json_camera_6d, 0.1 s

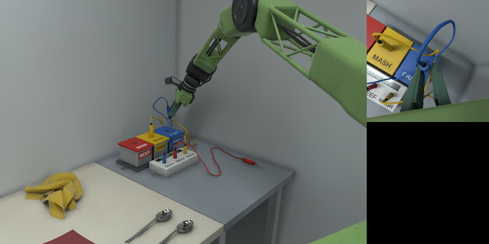R -57 -29 1598, -51 74 43, -5 -53 85, 15. Base. Camera 662, 3 -94 -34
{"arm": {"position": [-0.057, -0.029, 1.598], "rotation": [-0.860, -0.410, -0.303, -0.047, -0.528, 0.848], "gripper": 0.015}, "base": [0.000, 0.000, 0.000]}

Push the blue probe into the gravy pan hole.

{"arm": {"position": [-0.058, -0.030, 1.595], "rotation": [-0.842, -0.437, -0.316, -0.074, -0.487, 0.870], "gripper": 0.000}, "base": [0.000, 0.000, 0.000]}
